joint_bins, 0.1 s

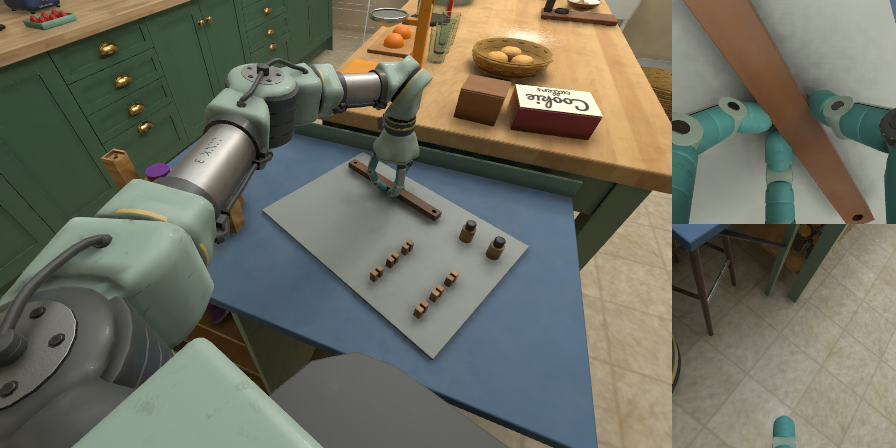R joints 132 26 99 126 24 129 54, 289 -436 198, 64 52 -56, 54 -83 -15, 142, tips 0 -82 147, 71 41 147, -71 41 147. L joints 91 33 -101 57 -113 97 -15, 632 312 28, 0 0 -100, 99 -15 0, 20, tips 0 25 147, 12 -10 143, -10 -10 144. Torso joints 285. Base. Head 38 46. Camera 90 49 521, 55 43 -72, 61 -79 0

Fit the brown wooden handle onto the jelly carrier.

128 128 128 128 128 128 128 255 128 128 128 128 128 128 128 128 128 136 128 126 129 129 136 124 9 128 128 128 128 128 128 128 128 128 128 128 128 128 128 128
